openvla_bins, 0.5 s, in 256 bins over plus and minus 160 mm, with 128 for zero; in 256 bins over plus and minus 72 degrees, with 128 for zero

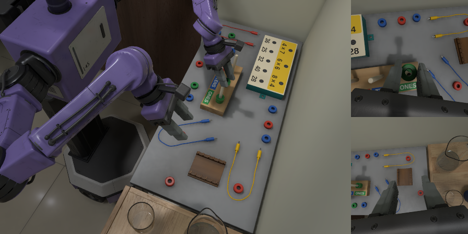R 19 21 716, 53 57 63, -27 82 -51, 48. L 183 -131 1038, 39 75 54, -66 64 -40, 31. Camera 974, 1 -53 -85

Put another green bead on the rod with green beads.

128 128 128 128 128 128 129 125 128 130 128 128 128 0
